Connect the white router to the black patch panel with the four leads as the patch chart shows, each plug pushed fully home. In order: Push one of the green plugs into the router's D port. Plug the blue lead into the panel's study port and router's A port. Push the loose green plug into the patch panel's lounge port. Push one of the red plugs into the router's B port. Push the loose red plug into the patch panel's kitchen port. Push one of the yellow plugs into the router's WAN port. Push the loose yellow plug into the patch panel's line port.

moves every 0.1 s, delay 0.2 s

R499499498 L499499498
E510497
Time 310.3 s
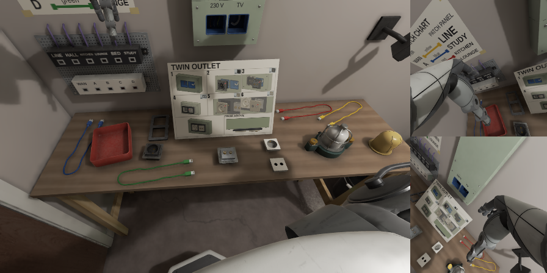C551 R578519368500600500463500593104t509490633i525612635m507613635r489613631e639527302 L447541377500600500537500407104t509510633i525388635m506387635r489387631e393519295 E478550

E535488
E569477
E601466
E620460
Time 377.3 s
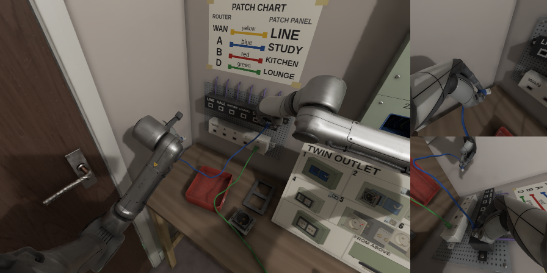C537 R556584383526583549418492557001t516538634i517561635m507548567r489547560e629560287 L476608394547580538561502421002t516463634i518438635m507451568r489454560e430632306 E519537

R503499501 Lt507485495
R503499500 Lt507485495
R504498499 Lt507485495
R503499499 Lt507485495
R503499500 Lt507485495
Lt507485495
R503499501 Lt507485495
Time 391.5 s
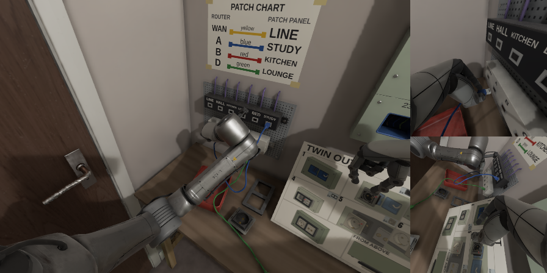C537 R601588323509600497443508582012t515531634i516570636m507547580r489543571e656543230 L517614403530583547584500446002t516463634i518438635m507451567r489453559e469623317 E519537

Lt507485495i502515494
Lt507486495
R497499500 Lt507486495
Lt507485495
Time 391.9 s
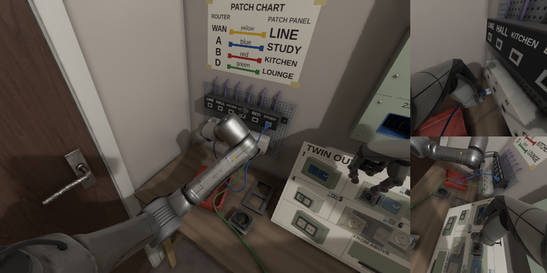C537 R601588323510599497443508582012t515531634i516570636m507547580r489543571e656543230 L517614403530583547584500446002t516462634i518438635m507451568r489454560e469623317 E519537

Lt507485495
Lt507485496
Lt507485495
L499499500t507485495
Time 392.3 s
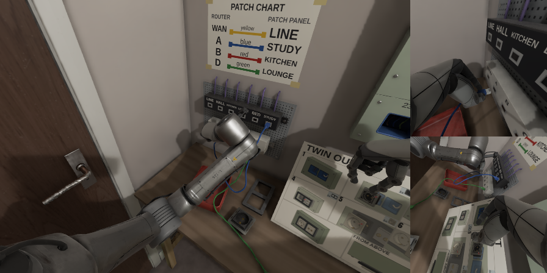C537 R600588324510599497443508582012t515531634i516570636m507547580r489543571e656543230 L517614403530583547584500446002t516463634i518438635m507451568r489454560e469623317 E519537

L500499502t507485495
L501499504501499500500t507485495
L502499504t507485495
L502499503t507485495
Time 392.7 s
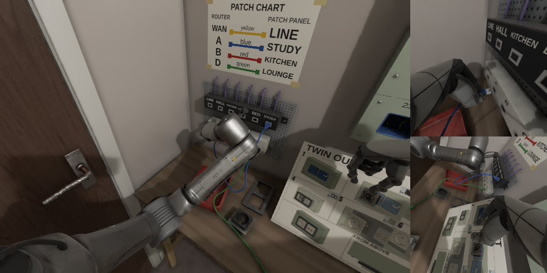C537 R600588324510599497443508582012t515531634i516570636m507547580r489543571e656543230 L517614404530583547584500446002t516463634i518438635m507451568r489454560e470623318 E519537

L501499502t507485495
L500499502t507485495
L500499503t507485495
L501499504t507485495
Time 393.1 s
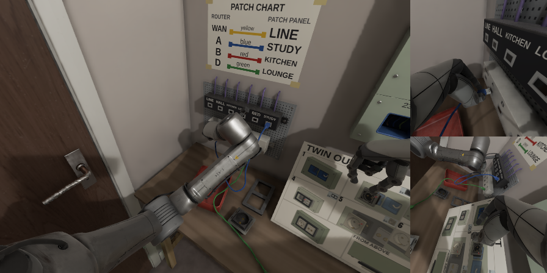C537 R600588324510599497443508582012t515531634i516570636m507547580r489543571e656543230 L518614405530582548584501446002t516463634i518438635m507451568r489454560e471622318 E519537

L502499503t507485495
L502499502t507485495
Lt507485495
Lt507482494i503518493
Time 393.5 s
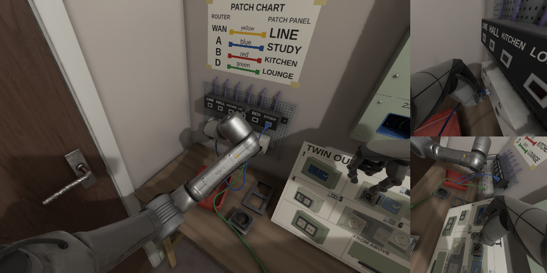C537 R600588324510599497443508582012t515531634i516570636m507547580r489543571e656543230 L519614407530582548584501446002t516463634i517438635m507451568r489454560e471621319 E519537

R499499500 Lt507478492i504521491
Lt507475490i504525489
L500499501t508471487i505530484
L502499502t508468485i503534481
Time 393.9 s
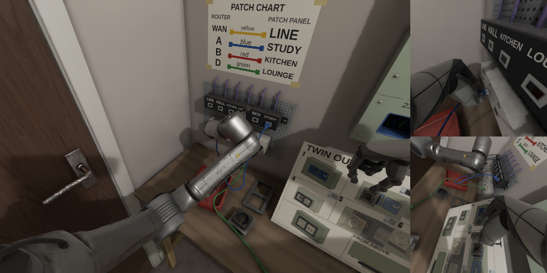C537 R601588324510599497443508582012t515531634i516570636m507547580r489543571e656543230 L519614407530582548584501446001t517462634i519438635m507451568r489454560e472621319 E519537

L502499503t508468485
L502500504t508468484i507532483
L503500505t508468484
L504500507t508468485
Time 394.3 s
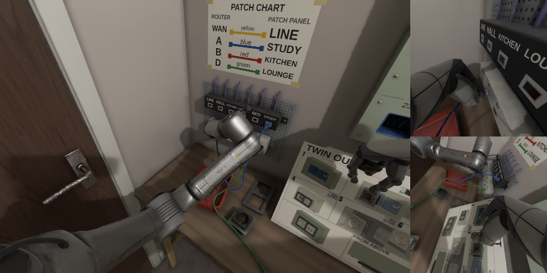C537 R601588324510599497443508582012t515531634i516570636m507547580r489543571e656543230 L520613408530582548584501446001t517462634i517438635m507451568r489454560e472620320 E519537

L504500508t508468485
L505499508t504467485
L505499508t504467485
Lt504467485
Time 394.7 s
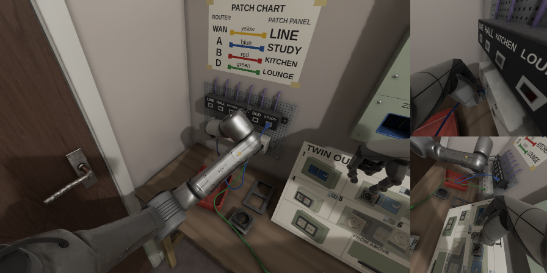C537 R601588324510599497443508582012t515531634i516570636m507547580r489543571e657543231 L521614409529583548584501446001t517462633i517438635m507451568r489454560e473620321 E519537

Lt504467485
Lt504467484
Lt504467484
Lt504467484
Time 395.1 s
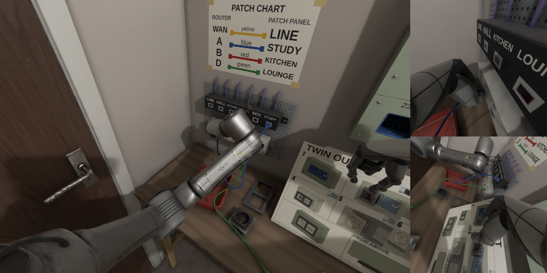C537 R601588324510599497443508582012t515531634i516570636m507547580r489543571e657543232 L521614410529583548584501446001t517462633i517438635m507451568r489454560e474619322 E519537

Lt504467485
Lt504467485
Lt504467485
L503499504t504467484
L501499502t504467484
L499499499t504467485
L497499497t504467485
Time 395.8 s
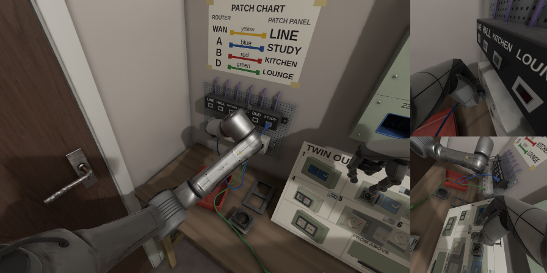C537 R601588324510599497443508582012t515531634i516570636m507547580r489543571e657543232 L521614410529583548584501446001t517462633i517438635m507451568r489454560e474619321 E519537

L497499496t504467485e495502500
L497499496t504467485
Lt503473488i506527487m500500499
Lt503474489i505526488
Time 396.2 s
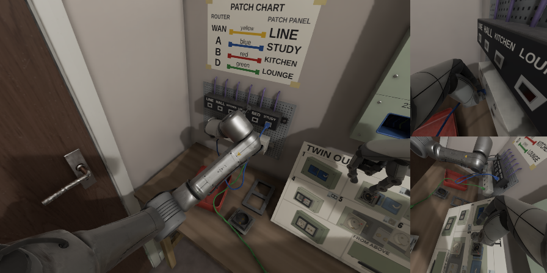C537 R601588324510599497443508582012t515531634i516570636m507547580r489543571e656543230 L520614408530582548584501446001t517462633i517438635m507451568r489454560e472620320 E519537

Lt503471487i506529485
L498498499t503469486i506531484
Lt503469486
L498498498t503469486
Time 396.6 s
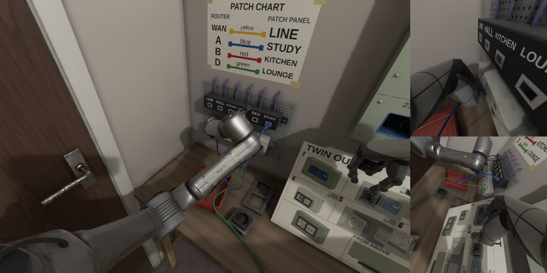C537 R600588323510599497443508582012t515531634i516570636m507547580r489543571e656543230 L520614408530582548584501446001t517462633i517438635m507451567r489454560e472620320 E519537

Lt504469486
Lt502478491i504523490
L497498497t501493498i501507498
L496498496t500501500i501500500
Li501500500
Li500500499
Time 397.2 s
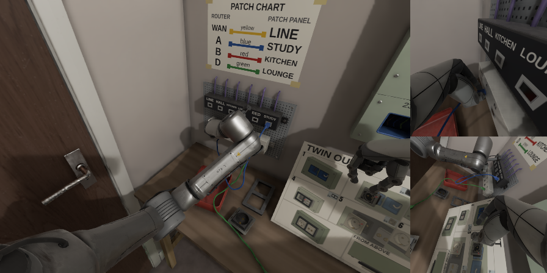C537 R600588323510599497443508582012t515531634i516570636m507547580r489543571e656543230 L520614408530582548584501446001t517462634i517438635m507451567r489454560e472620320 E519537

Lt500500499i500500499
Lt499503500i499497500
Lt499505500i499494500m500500502r500501504
Lt499505500m500502507r500503507
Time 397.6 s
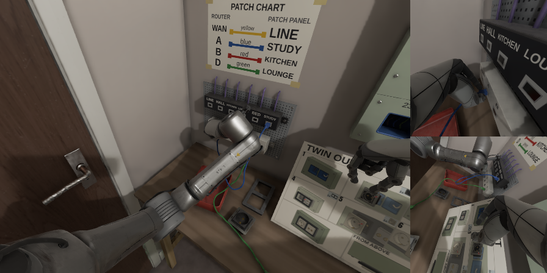C537 R600588324510599497443508582012t515531634i516570636m507547580r489543571e656543230 L520613408530582548584501446004t516464634i518436635m507451567r489454560e472620320 E519537

Lt499503500i499497500m500501506r500503507
Lm499501508r500501506
Lt500500501r500500504
Lm500500506r500500503
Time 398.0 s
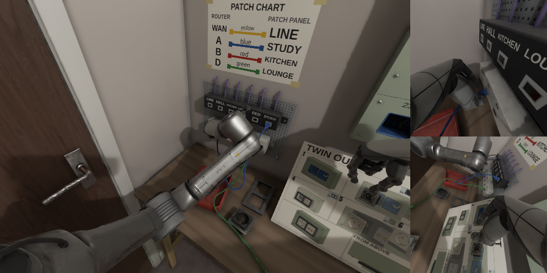C537 R601588324510599497443508582012t515531634i516570636m507547580r489543571e656543230 L520613408530582548584501446012t515469634i517430635m507453573r489457567e472620320 E519537

Lm500500502
Lm500500502
L498498499
L497496497
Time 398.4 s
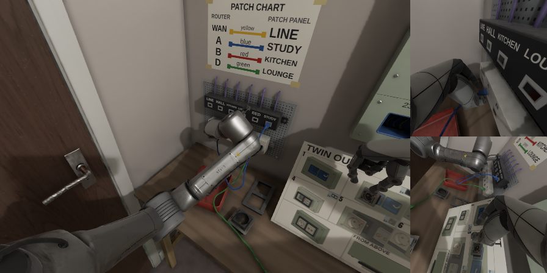C537 R601588324510599497443508582012t515531634i516570636m507547580r489543571e656543230 L520613408530582548584501446012t515469635i516430635m507453579r489457571e472620320 E519537

L495493494
L493490491m500499501
L490487486
L487486482
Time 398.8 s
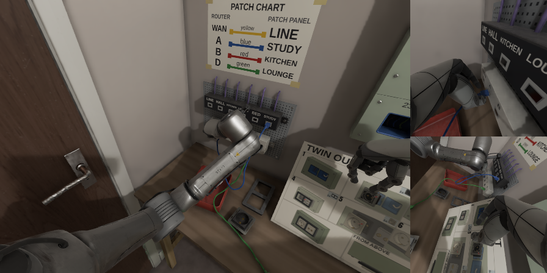C537 R601588324510599497443508582012t515531634i516570636m507547580r489543571e656543230 L519612406530582548584501446012t515469635i516430635m507454579r489457571e471620320 E519537

L484486477
L482486474e491506496
L482487475
L485490479500500500500
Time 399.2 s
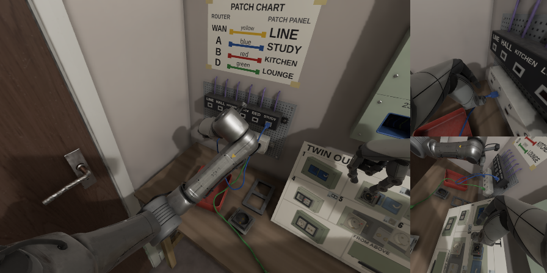C537 R601588324510599497443508582012t515531634i516570636m507547580r489543571e656543230 L513606399530582548584501446012t515469635i516430635m507453580r489457571e470622318 E519537

L489493485e504506492
L492496490e509505491
L496497495
L498498498
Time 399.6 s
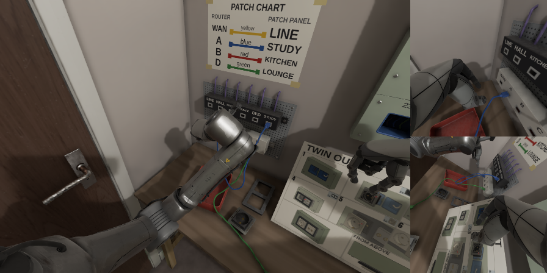C537 R601588324510599497443508582012t515531634i516570636m507547580r489543571e657543230 L508603391530582549584501446012t515469635i516430635m507453580r489457571e468625316 E519537

hold
hold
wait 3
L500499500
hold
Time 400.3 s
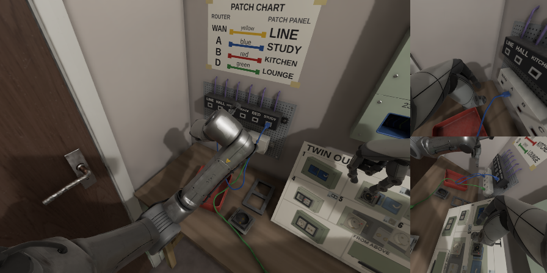C537 R601588324510599497443508582012t515531634i516570636m507547580r489543571e656543230 L508602390530582549584501446012t515469635i516430635m507453580r489457571e469626314 E519537

L499499499
hold
hold
L499499498500502500500
L499499495500505500500
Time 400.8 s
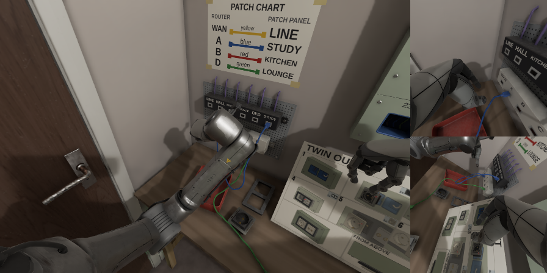C537 R601588324510599497443508582012t515531634i516570636m507547580r489543571e656543230 L508602390530582549584501446012t515469635i516430635m507453580r489457571e469626314 E519537

L498498491501511499500
L498498487501516499500
L498497483501522499500
L498496480501527499500e471510493
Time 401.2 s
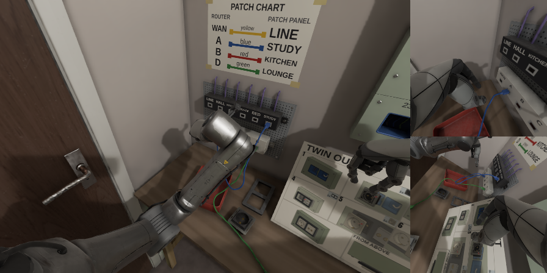C537 R601588324510599497443508582012t515531634i516570636m507547580r489543571e656543230 L508602389534582546580501440012t515469635i516430635m507453580r489457571e467627313 E519537

L499496477501530499500e458507498
L499497477501531499500e457505499
L499499476501531498500e463506493
L499502474500531498500
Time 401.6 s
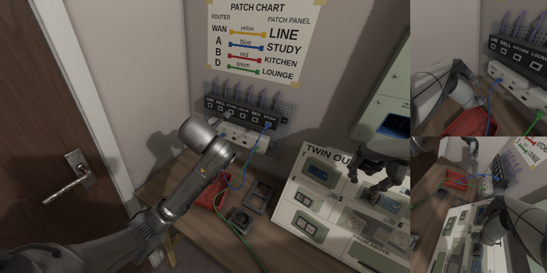C537 R601588324509600497443508582012t515531634i516570636m507547580r489543571e656543230 L509601381549581533554502416012t515469635i516430635m507453580r489457571e456631311 E519537

L498508472500531498500
L497515470500531498500
L497522467500531498500
L497527465500531498500
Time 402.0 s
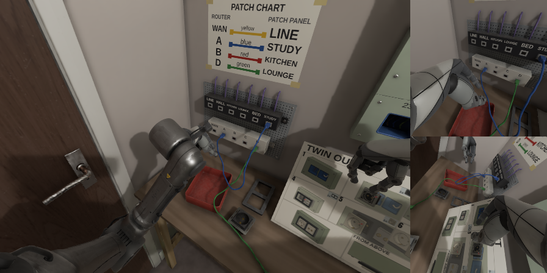C537 R601588324510599497443508582012t515531634i516570636m507547580r489543571e657543230 L510602369559580510513502401012t515469635i516430635m507453580r489457571e442634306 E519537

L499529464499530498500
L504528463499528498500
L511525462499525498500
L518522462499523498500
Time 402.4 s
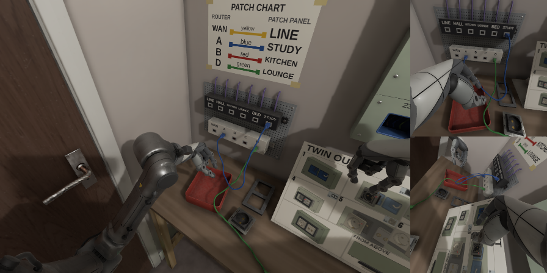C537 R601588324510599497443508582012t515531634i516570636m507547580r489543571e657543230 L510613354560579484471502404012t515469635i516430635m507453580r489457571e428638295 E519537

L525520461499521499500
L529519461498519499500
L532518460498517499500
L532517460499516499500
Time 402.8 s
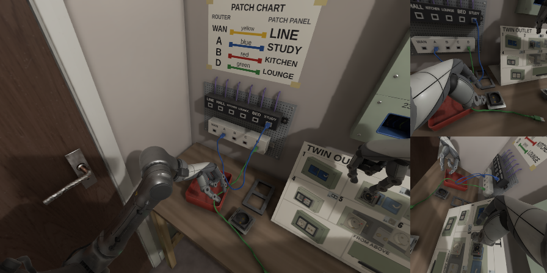C537 R601588324510599497443508582012t515531634i516570636m507547580r489543571e657543231 L516622338552578465441503419012t515469635i516430635m507453580r489457571e424640289 E519537

L532517460499517499500e519506495
L532517461499517499500
L530518464499515499500
L525520469500513499500
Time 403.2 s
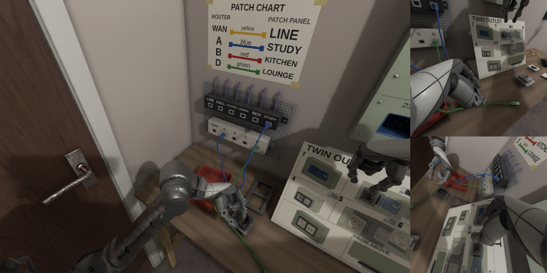C537 R601588324510599497443508582012t515531634i516570636m507547580r489543571e657543231 L529629321543576452424502435012t515469635i516430635m507453580r489457571e429642287 E519537

L519521476500510500500
L512520484500507500500
L506517491
L501512496
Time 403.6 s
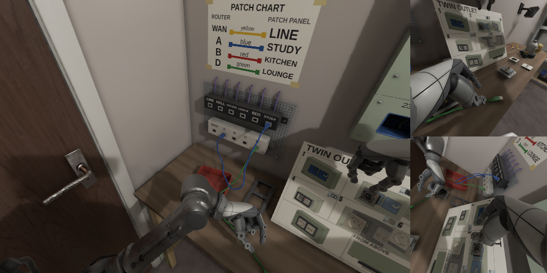C537 R601588324510599497443508582012t515531634i516570636m507547580r489543571e656543231 L540637308533576444413502451012t515469635i516430635m507453580r489457571e435644285 E519537

L499507499
L499503500500500500500
L499500500
hold
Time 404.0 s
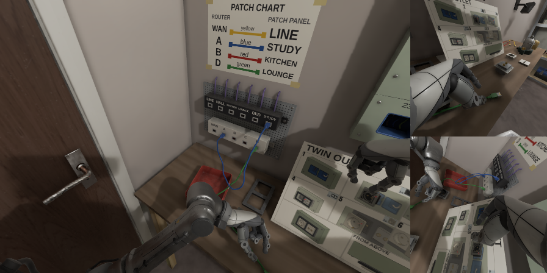C537 R601588324510599497443508582012t515531634i516570636m507547580r489543571e657543231 L542643306532576443411502454012t515469635i516430635m507453580r489457571e435644283 E519537

hold
hold
L501501496499500499500
L503503491498499498500
L506506485497498497500
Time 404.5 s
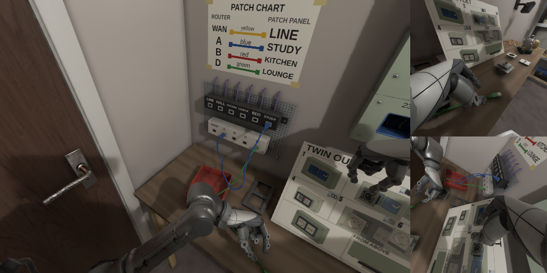C537 R601588324510599497443508582012t515531634i516570636m507547580r489543571e657543231 L542643306532576443411502454012t515469635i516430635m507453580r489457571e435644283 E519537

L507509481496497497500
L507511481496498497500
L507511484496498498500
L505511489e504504484
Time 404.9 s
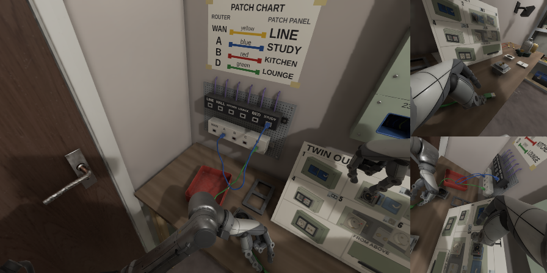C537 R601588324510599497443508582012t515531634i516570636m507547580r489543571e657543231 L545646300536571440413503451012t515469635i516430635m507453580r489457571e435646277 E519537

L502510493e503503489
L500508497500500499500
L500506499
hold
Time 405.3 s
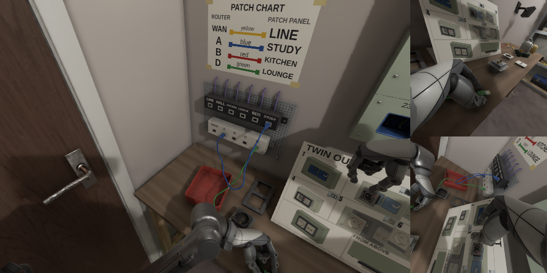C537 R601588324510599497443508582012t515531634i516570636m507547580r489543571e656543231 L547651296538569439413503450012t515469635i516430635m507453580r489457571e437648270 E519537

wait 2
Lt500497500i500501500
L499502499t501494500i500504500
hold
Lt501493499i500504500
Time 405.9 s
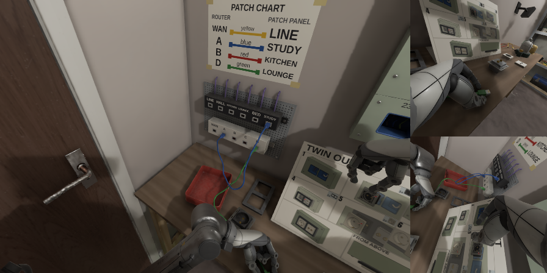C537 R601588324510599497443508582012t515531634i516570636m507547580r489543571e657543231 L547651296538569438413503450012t515469635i516430635m507453580r489457571e437648270 E519537

Lt501494499i500504500
Lt501494499i501504500
Lt501496500i501505500
Lt500494498i501506498
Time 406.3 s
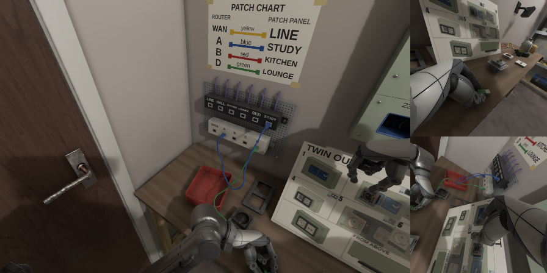C537 R601588324510599497443508582012t515531634i516570636m507547580r489543571e657543231 L547651296538569438413503450004t516464634i517435635m507453580r489457571e437648269 E519537

Lt502480493i503519492m500500497r500499497
Lt504468485i506530484r500500497
Lt504465483i506532483m500500496r500500497
Lt504465483m500500497r500500497
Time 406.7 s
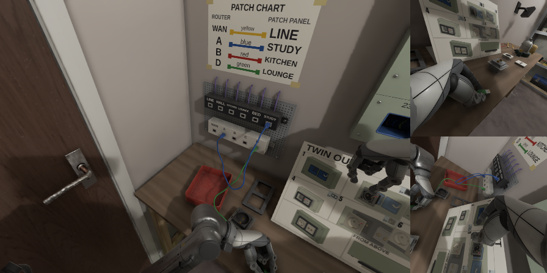C537 R601588324510599497443508582012t515531634i516570636m507547580r489543571e657543231 L547651296538569438413503450001t516463634i517438635m507453580r489457570e437648269 E519537

Lt504466484m500500497r500500497
Lt504466484i506532483m500500497r500500497
Lt504466484m500500497r500499497
L499500500t504466483m500500497r500499497
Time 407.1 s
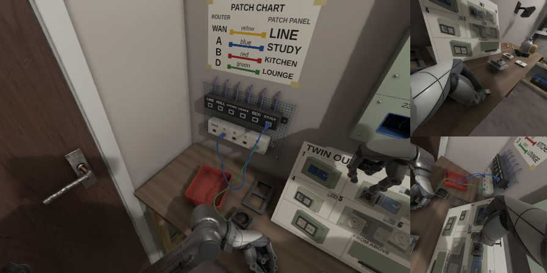C537 R601588324510599497443508582012t515531634i516570636m507547580r489543571e657543231 L547652296538569438413503450000t517461634i518438635m507452575r489456566e436648269 E519537

L499497500t504466483m500500497r500499497
L499492499t504466483m500500497
L499484497t504469486i506529486m500500497r500499498
L498478496t502477491i504522491m500500497
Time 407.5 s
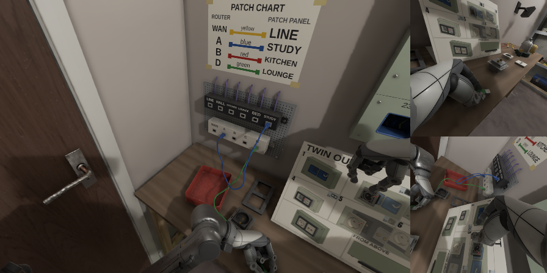C537 R601588324510599497443508582012t515531634i516570636m507547580r489543571e657543231 L547651296538569438413503450000t517461634i517438635m507452572r489455562e436648269 E519537

L498471495t501485495i502514495m500499497r500499498
L498467496t501485495r500499499
L500466499500498500500t502483494i503517493e504496521
L503467503500495500500t502479492i504520492e505495524
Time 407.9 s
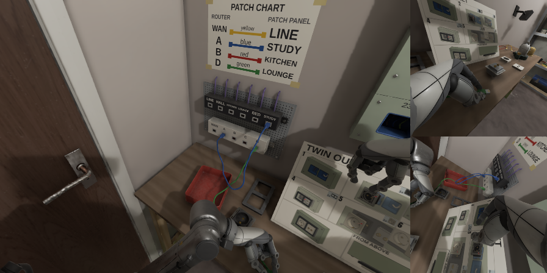C537 R601588324510599497443508582012t515531634i516570636m507547580r489543571e657543231 L547643295538569439413503450001t517461634i517437635m507452568r489454560e438648271 E519537

L508467511500489500500t503475490i505524490m500500501e512495522
L513467519499484500500t502477491i503522490e515494525
L517466526499480500500t502483494i503517494m499500500e515490534
L519466532500476500500t502479492i504520492e518487538
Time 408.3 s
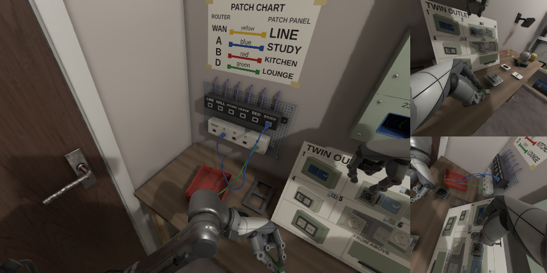C537 R601588324510599497443508582012t515531634i516570636m507547580r489543571e657543231 L549630296543569442418503443001t517462634i517437635m507451567r489454560e441646279 E519537

L517465534500473500500t503475490i505523490e523486535
L512464533500472500500t503472488i505527487e523483536
L505462532500470500500t504469486i506530485m501500500e522477542
L500459532500469500500t504466484i507533483e529478537
